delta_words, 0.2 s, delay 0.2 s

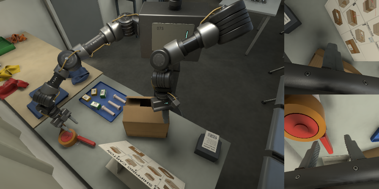R -481 844 432, 43 88 -18, 39 0 92, 55. L 83 607 334, 9 91 -40, -98 0 -22, 0. Base. Camera 941, -3 78 63, 100 4 0

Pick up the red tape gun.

R up 2 away 3 tipaway 0 L up 1 away 2 tipaway 0 B531500517
